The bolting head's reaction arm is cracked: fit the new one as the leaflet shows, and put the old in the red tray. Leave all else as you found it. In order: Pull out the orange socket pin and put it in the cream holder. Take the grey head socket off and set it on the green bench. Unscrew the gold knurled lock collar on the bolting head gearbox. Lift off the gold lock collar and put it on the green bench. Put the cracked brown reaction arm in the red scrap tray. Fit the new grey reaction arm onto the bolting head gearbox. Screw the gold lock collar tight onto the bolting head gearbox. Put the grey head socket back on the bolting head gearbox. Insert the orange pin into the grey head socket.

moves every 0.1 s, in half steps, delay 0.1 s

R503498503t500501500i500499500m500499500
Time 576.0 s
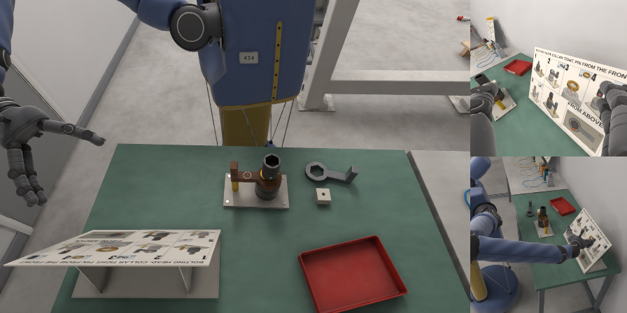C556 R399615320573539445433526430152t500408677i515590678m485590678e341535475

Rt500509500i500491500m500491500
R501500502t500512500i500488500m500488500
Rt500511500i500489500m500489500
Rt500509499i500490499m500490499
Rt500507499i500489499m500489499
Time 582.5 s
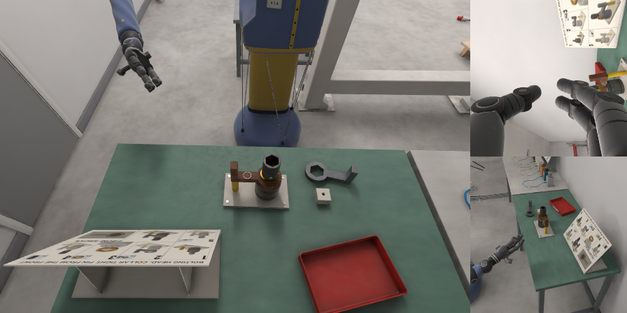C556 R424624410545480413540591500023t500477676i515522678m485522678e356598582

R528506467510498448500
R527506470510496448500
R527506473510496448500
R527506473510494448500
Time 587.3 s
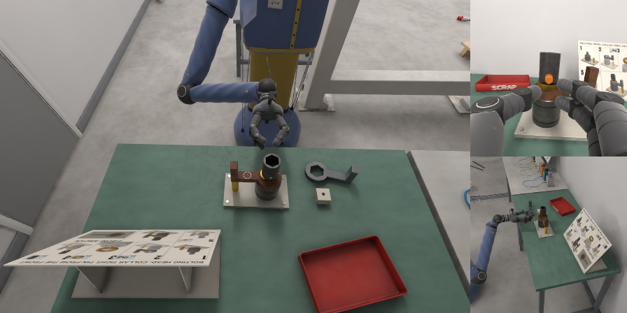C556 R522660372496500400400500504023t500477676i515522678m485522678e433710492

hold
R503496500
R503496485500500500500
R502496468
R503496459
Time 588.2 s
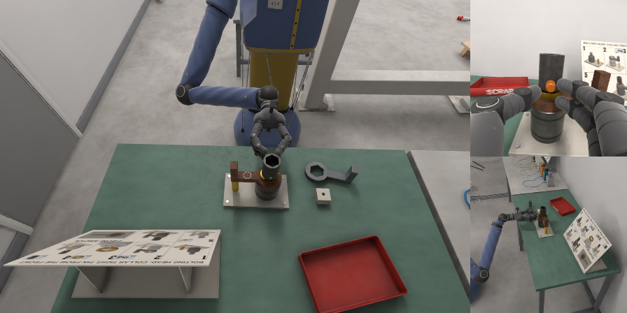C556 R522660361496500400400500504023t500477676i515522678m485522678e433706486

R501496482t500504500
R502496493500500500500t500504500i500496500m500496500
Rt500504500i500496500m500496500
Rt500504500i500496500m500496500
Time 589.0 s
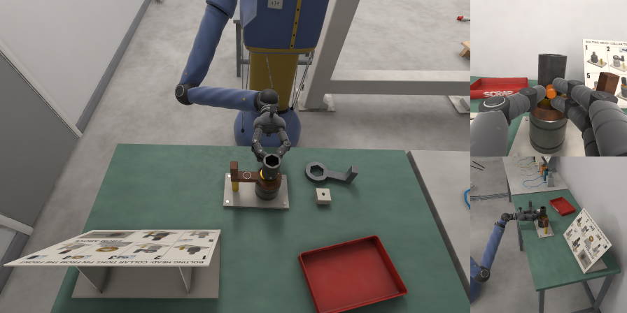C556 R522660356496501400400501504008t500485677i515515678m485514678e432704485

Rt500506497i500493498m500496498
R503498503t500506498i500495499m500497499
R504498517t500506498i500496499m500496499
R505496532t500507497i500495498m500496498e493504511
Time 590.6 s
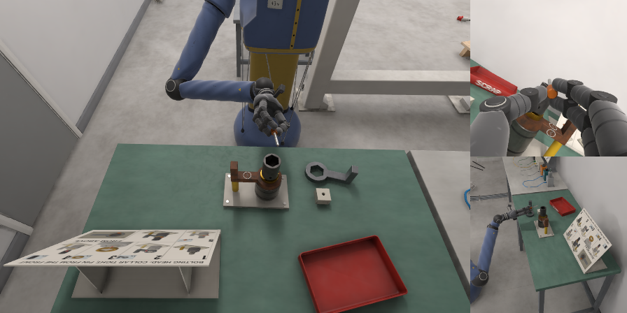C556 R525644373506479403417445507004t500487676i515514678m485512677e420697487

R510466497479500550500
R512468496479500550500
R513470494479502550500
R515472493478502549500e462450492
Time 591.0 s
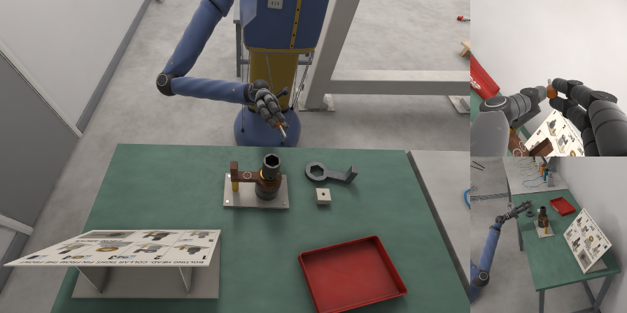C556 R527637372516468407444419518004t500487676i515514678m485512677e412688485

R514470492478502549500e461446490
R515474490478502549500e464448493
R515476490476504550500e467450494
R517476489475504548500e470450491
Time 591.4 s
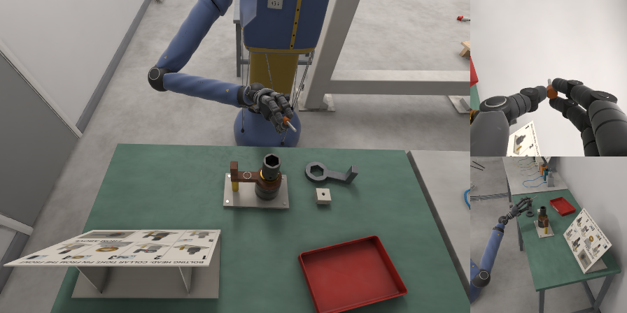C556 R531631370527460412477409534004t500487676i515514678m485512677e406679483

R516476487475504548500e471450493
R516478487475504548500e472448494
R518480488475502548500e474446493
R517482486475502548500e475446492
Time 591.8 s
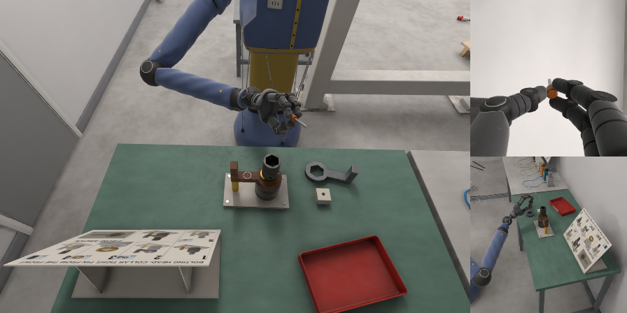C556 R534626367539456419512416552004t500487676i515514678m485512677e401668480

R517482486474502547500e478448492
R519484485474502547500e481446489
R519486485474502547500e483442488
R519486485472502545500e484444490
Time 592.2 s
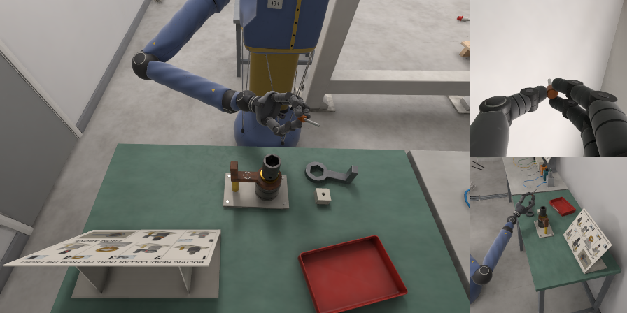C556 R538623364553456427541438567004t500487676i515514678m485512677e397657478

R520488484472502545500e486442488
R523490484472500548500e488444489
R520490484471498547500i500490496e488442489
R520492484472498545500
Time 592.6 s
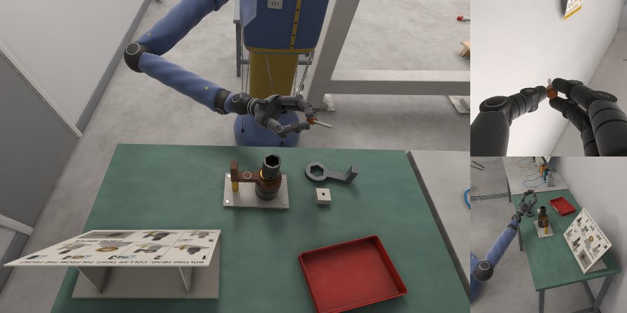C556 R543622360566462435558472576004t500487676i515514678m485512677e395645474

R519494482471498547500
R520494484471496547500
R520496484471496547500
R520498484471494547500e503428482
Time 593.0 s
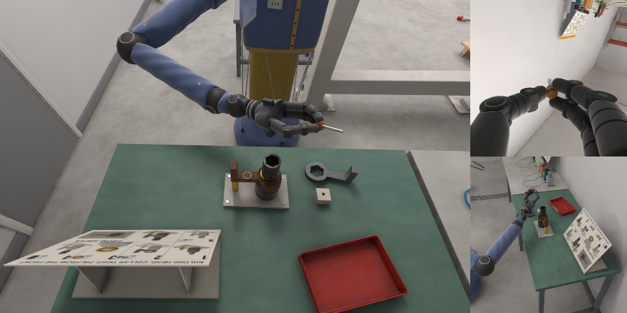C556 R547621356578473444560511579004t500487676i515514678m485512677e394633471

R520500484472492545500
R522500482474492547500
R522502482474490547500
R520502484474488547500
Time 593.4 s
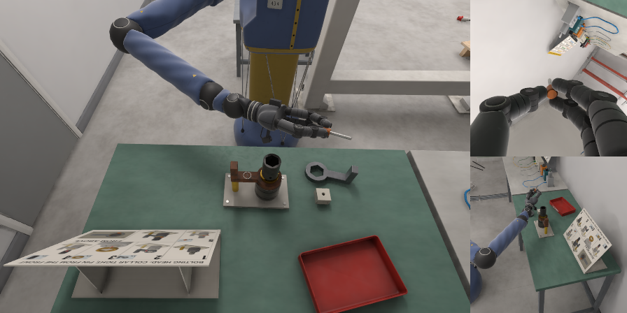C556 R552623352587490452546547575004t500487676i515514678m485512677e396617467

R520506484474488547500e524414478
R522504485474486547500
R522506485476484547500
R520508487478484549500
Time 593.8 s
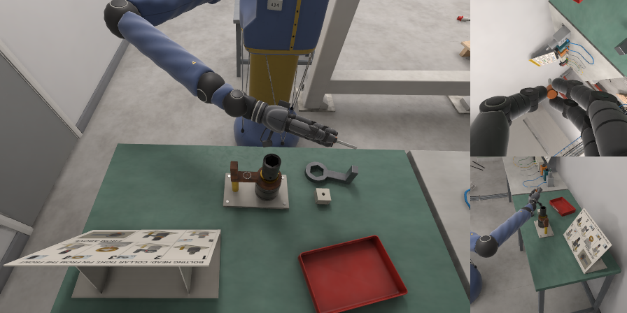C556 R556625348591511461519574565004t500487676i515514678m485512677e401600461

R520512487478482549500
R518510488482482545500
R512504493490490529500
Ri500491497m500494497
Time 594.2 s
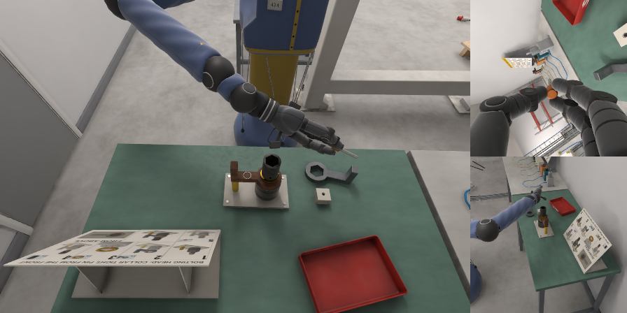C556 R560629345588536470483584551004t500487676i515514678m485512677e412581456

hold
hold
R512506496493492521500
R520514489486482540500
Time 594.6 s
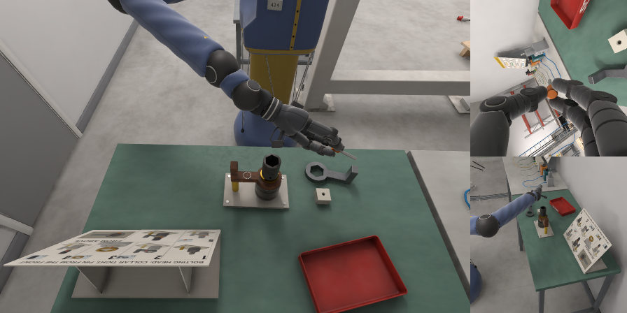C556 R560629345587540470479584550004t500487676i515514678m485512677e413578456

R526516487485478548500
R521520488486476550500
R517520489489476550500
R515522490490478552500
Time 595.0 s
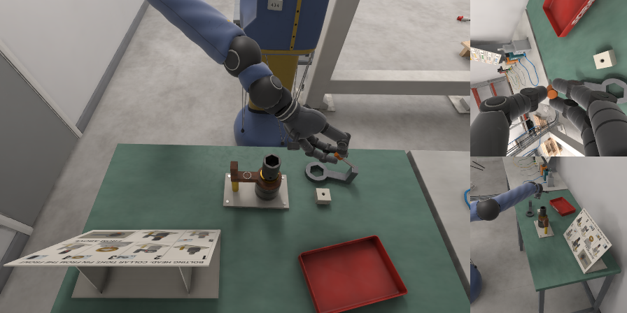C556 R564635342575563477446577535004t500487676i515514678m485512677e431560451

R518524491493478552500
R518530491496476552500e649448475
R518534491499476552500e653476470
R518538491501478553500e661494471
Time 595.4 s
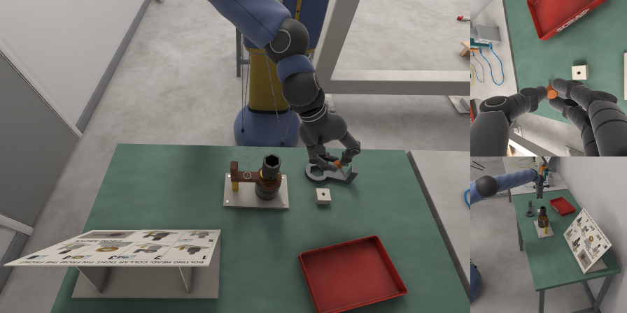C556 R566642339550585485417553518004t500487676i515514678m485512677e460544447

R518546493503482549500e664510471
R517550496508484545500e665528475
R513556497510486541500e665546475
R513560497510488538500e660568476
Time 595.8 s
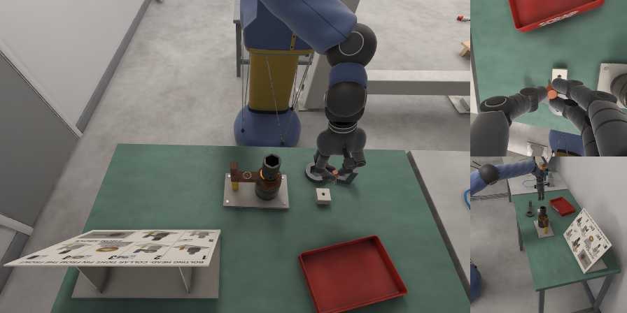C556 R568652337520598493402521505004t500487676i515514678m485512677e492545441

R512554498508492529500e630572480
R508540501505496516500e581558486
R503522503502498509500e542540492
R499508506e522522495
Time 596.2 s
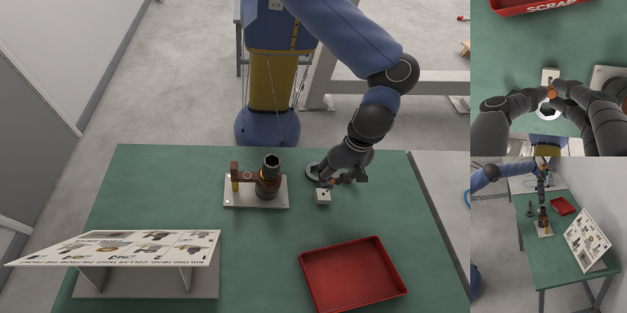C556 R569664336501600500400501499004t500487676i515514678m485512677e515556438

hold
hold
hold
hold
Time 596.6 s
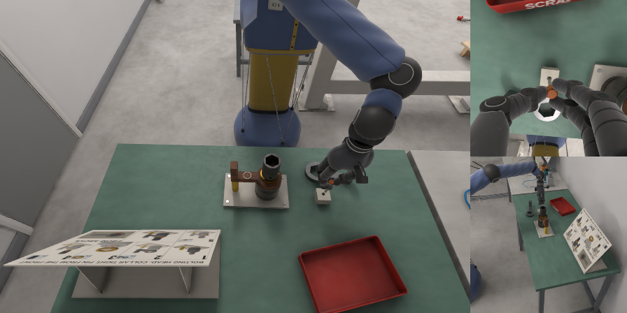C556 R569665337500600500400500498004t500487676i515514678m485512677e517557437

hold
R500498503
R498500504
hold
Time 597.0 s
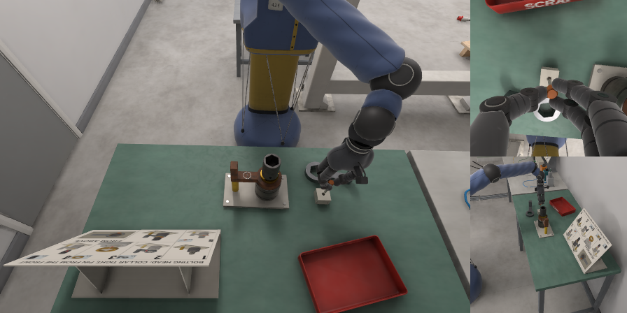C556 R569665337500600500400500499004t500487676i515514678m485512677e517557437

hold
hold
R507506505497500503500
R511516507495500507500e512522496
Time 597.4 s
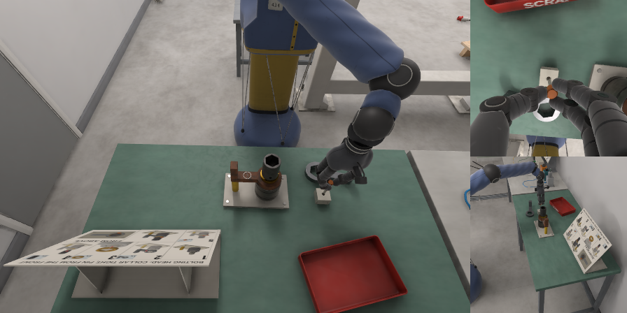C556 R569666337499600500400499499004t500487676i515514678m485512677e517557437

R508520507495500507500e510532490
R505518503e507532489
R501520502e503536487
R501526504t500507497i500493497m500496499e500542484
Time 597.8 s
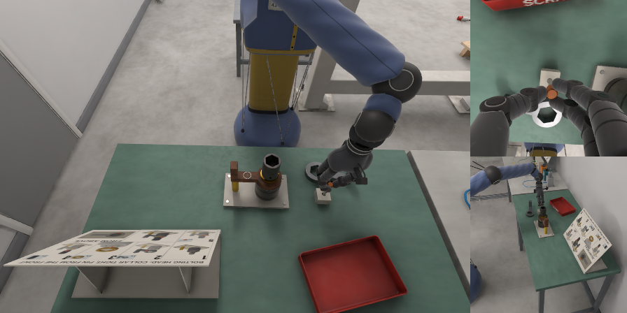C556 R570670337496600497400496499004t500487676i515514678m485512677e517560436

R500530503t500502499i500498499m500499500e502540486
R501528502t500499500i500501500m500501500
R503516503t500498500i500502500m500502500
Rt500497500i500503500m500503500
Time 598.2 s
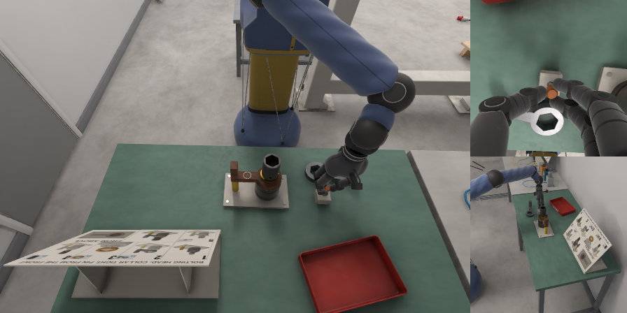C556 R570677337496600497400496499006t500486676i515516678m485513677e515566434

Rt500496500i500504500m500505500
Rt500492500i500506499m500508500
Ri500505500m500507501
Rt500495501i500503500
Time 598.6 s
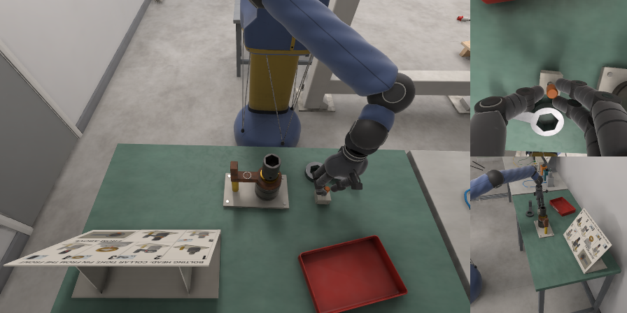C556 R570677338496600497400496499017t500480676i515521678m485519677e515566434

R503486503t500492501i500507501m500508501
R501464504t500485500i500514500m500515500
R495434507493498498500t500478500i500522500m500522500
R486408508485492494500m500518500
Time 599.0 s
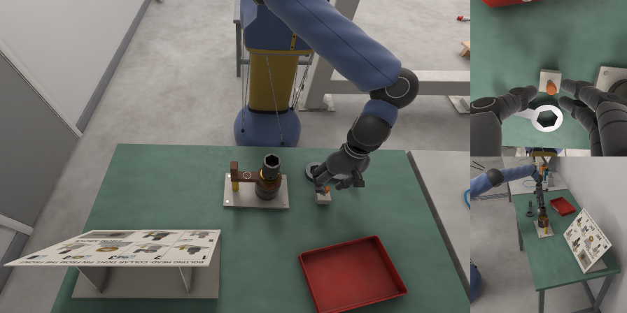C556 R570672338496600496400496498040t500468677i515530678m485530678e515564434

R468396511478490492500e402414528
R454402516472488491500e380414535
R445412518470488491500
R437424520470486491500
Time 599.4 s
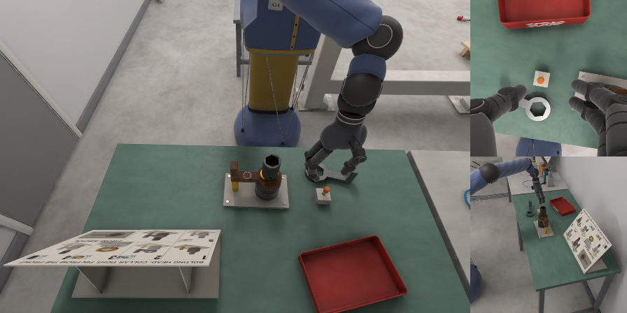C556 R562651340502597478400500490068t500454676i515545678m485544678e494545441

R431434522468486489500
R423442526467486491500
R416448526465486492500
R412454527467488494500
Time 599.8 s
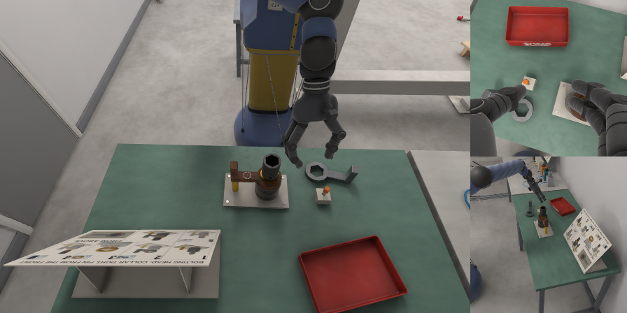C556 R546637344512588455402503479068t500454676i515545678m485544678e461534453

R404466528468488495500e359502567
R404478528471490495500e363514566
R418498525478492495500e388530552
R440514518485494497500
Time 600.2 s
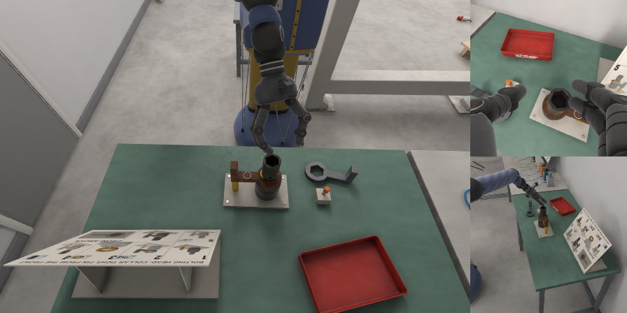C556 R525630349520575436404501471068t500454676i515545678m485545678e430532468

R469524509492498499500
R493522503
R503512500
hold
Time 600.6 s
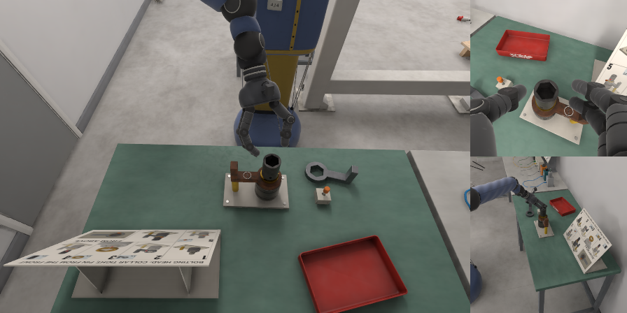C556 R519635350522571433405500470068t500454676i515545678m485545678e419538472

hold
hold
hold
R504496502
R507496502
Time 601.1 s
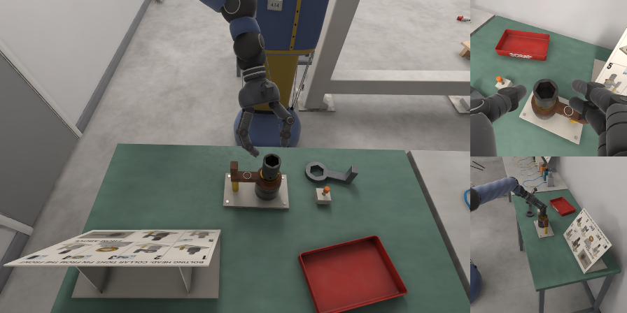C556 R518635350522571433405500470068t500454676i515545678m485545678e419538472

hold
hold
hold
R504514499500498500500e489530486
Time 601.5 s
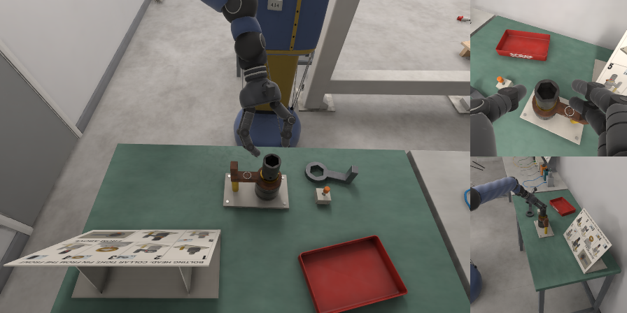C556 R519635350522571433405500470068t500454676i515545678m485545678e419538472

R509530495e483554473
R508542491e492552471
R508542488
R511540488500500500500
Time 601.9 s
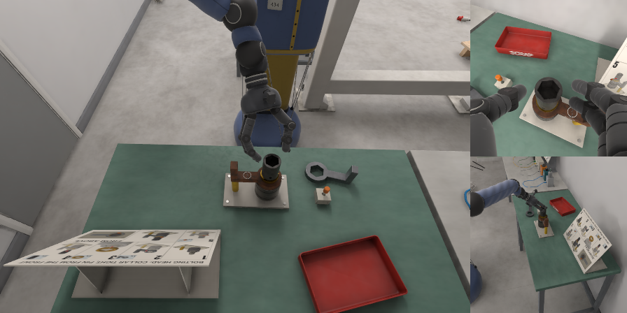C556 R520641349522571433405500469068t500454676i515545678m485545678e418545468

R510536490t500504500i500496500m500496500
R505530493t500512500i500488500m500488500
R502520499t500512500i500488500m500488500
R501508502t500512500i500488500m500488500
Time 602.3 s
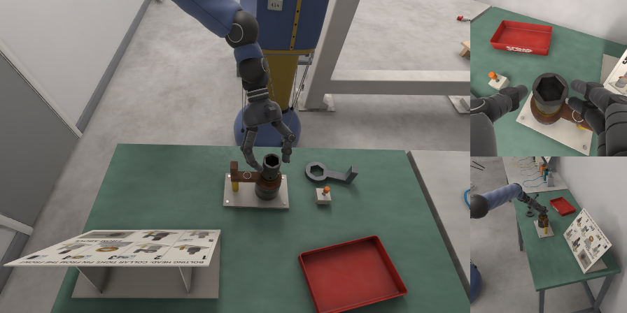C556 R521650346522571433405500469061t500458677i515541678m485541678e419550463

Rt500503500i500498500m500498500
Rt500511497i500493498m500492498
Rt500523492i500483495m500483495
Rt500531487i500476492m500475492
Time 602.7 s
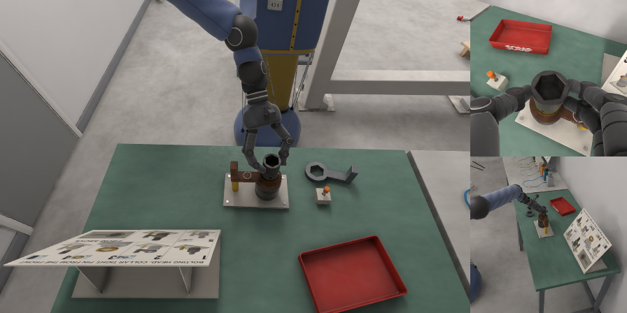C556 R521651346522571433405500469046t500466677i515534678m485534678e419551463

Rt500530488
Rt500531488i500475492m500474492
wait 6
R500482503
R500466503
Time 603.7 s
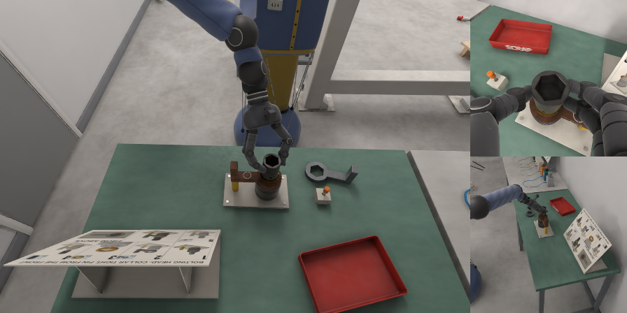C556 R521651346522571433405500469043t500467676i515533678m485533678e419551463

R501452502
R502446506
R499448521e493476521
R496458539
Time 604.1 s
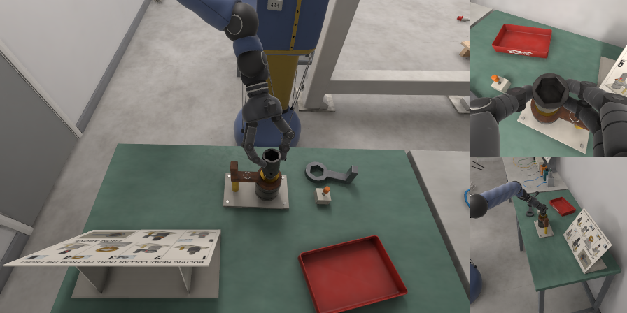C556 R521643347522571434405501469043t500467676i515533678m485533678e419548465

R490480567
R485510589
R484542592e456518525
R487570582e463532512
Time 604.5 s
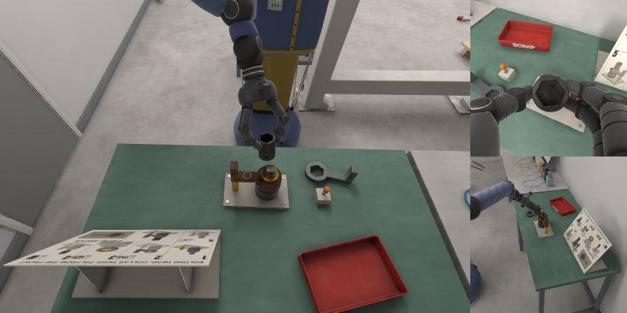C556 R518643362522571433405500469043t500467676i515532678m485533678e412545473

R491590566e469548497
R493600552e476558489
R495600535e482560481
R497594525
